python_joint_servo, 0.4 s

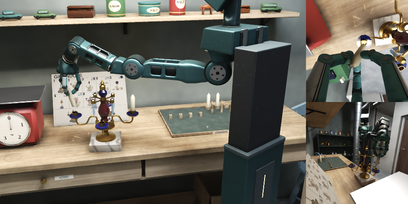R joints -39 84 32 -20 -74 -157, 633 392 285, 10 0 -99, -97 -23 -10, 17, tips 0 -17 152, 15 9 153, -14 8 152. Torso joints 656. Base. Camera -774 999 761, 74 -58 -34, -62 -78 -1
arm.servo_j([-0.684, 1.460, 0.555, -0.347, -1.292, -2.732])
arm.gripper.move(0.017)
arm.move_thumb(0.000, -0.017, 0.152)
arm.move_index(0.015, 0.009, 0.153)
arm.move_middle(-0.014, 0.008, 0.152)
torso.move(0.656)
base.move(0.000, 0.000, 0.000)

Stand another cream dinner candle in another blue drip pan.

arm.servo_j([-0.652, 1.458, 0.520, -0.191, -1.249, -2.911])
arm.gripper.move(0.002)
arm.move_thumb(0.000, -0.010, 0.148)
arm.move_index(0.004, 0.000, 0.146)
arm.move_middle(-0.003, 0.002, 0.146)
